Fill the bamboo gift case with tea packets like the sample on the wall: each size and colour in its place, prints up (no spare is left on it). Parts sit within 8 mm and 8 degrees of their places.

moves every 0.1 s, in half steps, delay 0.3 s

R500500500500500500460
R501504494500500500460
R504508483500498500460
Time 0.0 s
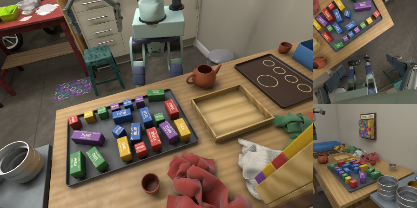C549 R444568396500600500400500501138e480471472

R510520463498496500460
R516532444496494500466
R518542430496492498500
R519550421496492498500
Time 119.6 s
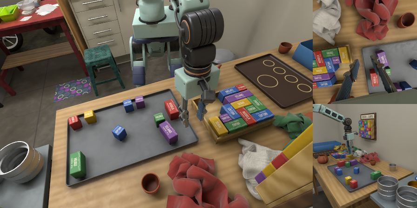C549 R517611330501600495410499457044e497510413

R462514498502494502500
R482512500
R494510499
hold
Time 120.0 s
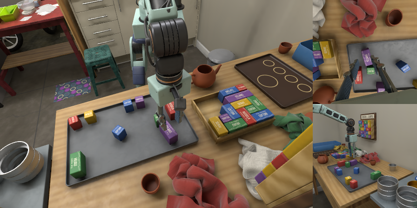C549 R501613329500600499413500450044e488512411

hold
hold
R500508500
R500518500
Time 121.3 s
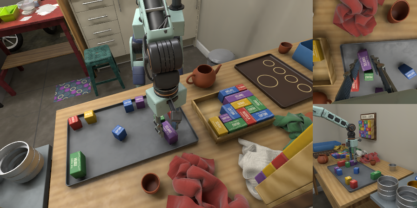C549 R500623329500600500414500450044e487516408

hold
hold
R500498500
R500486500
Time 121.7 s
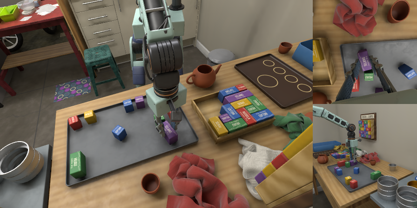C549 R500623329500600500414500450034e487517408

R500472500500500500496
R500448500
R504430504
R524430515500504500500
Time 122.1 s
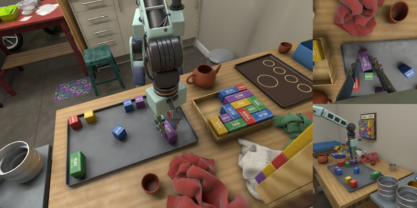C549 R500621329500600500414500450034e487516409

R548442531500506500500
R569462545500506500500
R580476551502508500500
R585490557502510500500
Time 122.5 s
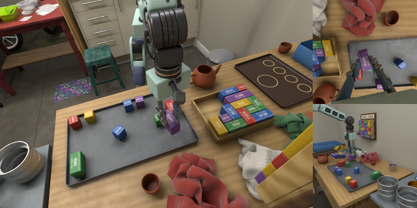C549 R503607332500600499413499452034e488509413

R585496557500510500500
R585500557500510498500
R587502555502510498500
R585506555502510500500
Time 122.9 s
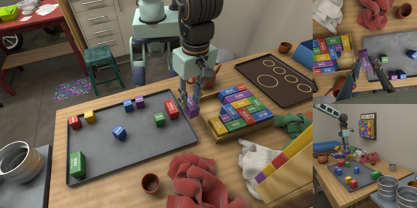C549 R520603343499600499410499457034e495500420

R582510553502510500500
R572514548500508498500
R559520538500506498500
R533520522
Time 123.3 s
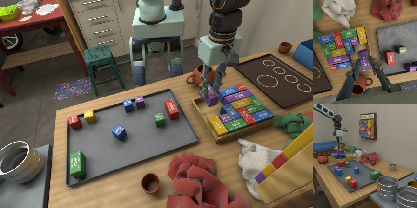C549 R539604355500600499407499464034e503496426

R515518510502502500500
R504510504
R502506500
R500502500
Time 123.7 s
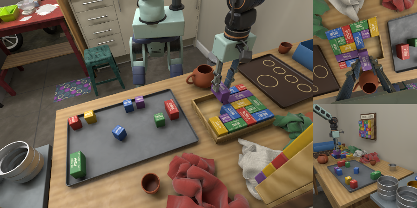C549 R550608362500600499405500468034e509495428

hold
hold
R502508500
R502518500
R502524500500498500500
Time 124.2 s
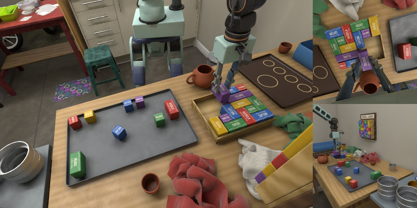C549 R550609362500600500405500468034e510496428

R502524500
R502526500500500500500
R502528500
R504526500
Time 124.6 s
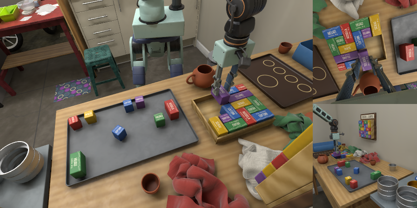C549 R550613362500600500405500468034e510497427

R502520500
R502512500
R500506500
R500502500
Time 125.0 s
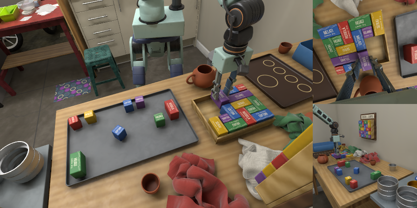C549 R551619362500600500405500468034e512500424

hold
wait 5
R500500500500500500510
hold
hold
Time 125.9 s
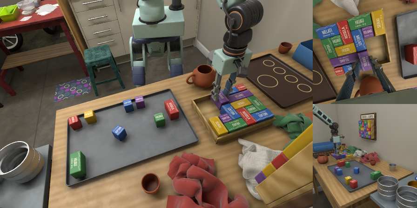C549 R551620362500600500405500468034e512501424

hold
R500494500
R500482500
R490470499
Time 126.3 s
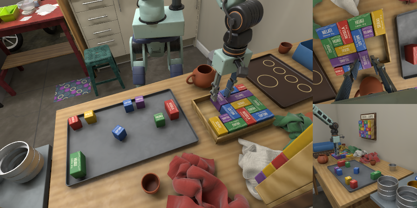C549 R551620362500600500405500468044e512501424

R469464495
R443470490
R418480487
R404488485
